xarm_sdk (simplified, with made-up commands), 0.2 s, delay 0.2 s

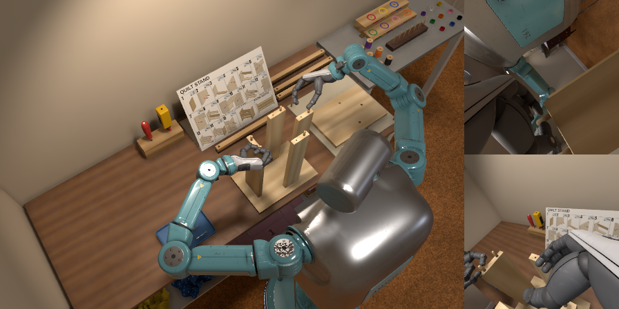R 434 -135 1253, -36 73 -58, 93 25 -27, 38, tips 15 20 124, 21 74 125, 4 73 125. L 405 56 1193, 50 -85 -18, 86 51 -3, 6, tips 18 -32 106, 18 -62 108, 6 -43 74. Base. Camera -164 540 2397, 43 -27 -86, -57 -82 -2
right.set_servo_cartesian([434.3, -134.6, 1253.1, -155.3, -50.0, 85.7])
right.set_gripper_position(338)
right.move_thumb(15.2, 20.0, 124.2)
right.move_index(20.8, 73.6, 125.0)
right.move_middle(4.3, 73.0, 125.3)
left.set_servo_cartesian([405.2, 55.9, 1192.5, -171.8, 79.4, 128.8])
left.set_gripper_position(53)
left.move_thumb(17.6, -31.9, 106.1)
left.move_index(17.7, -62.3, 108.0)
left.move_middle(6.5, -43.4, 74.1)
base.move(0.0, 0.0, 0.0)

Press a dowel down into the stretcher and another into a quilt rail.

right.set_servo_cartesian([434.0, -134.6, 1253.2, -155.3, -50.0, 85.7])
right.set_gripper_position(340)
right.move_thumb(15.3, 19.4, 124.2)
left.set_servo_cartesian([393.7, 75.6, 1205.7, -169.3, 79.6, 131.3])
left.set_gripper_position(57)
left.move_thumb(17.4, -31.7, 106.1)
left.move_index(17.4, -62.0, 108.0)
left.move_middle(6.4, -43.6, 74.6)
base.move(-0.1, 0.0, 0.0)
